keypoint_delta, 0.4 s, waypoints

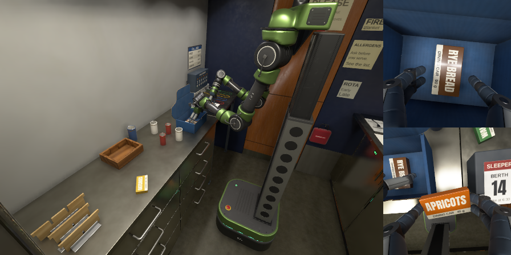R 165 564 1326, -16 98 8, 45 0 89, 85, tips 0 -53 145, 12 48 147, -12 51 146. L 28 660 1219, -29 95 10, 44 4 90, 82, tips 0 50 146, 12 -48 147, -12 -49 147. Base. Camera 1580, 1 51 86, 100 -2 0

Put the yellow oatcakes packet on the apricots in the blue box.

R447503462507500514493500487t500510500i500491500m500490500 L476415465492519496504482419t500517500i500482500m500482500 B500499500
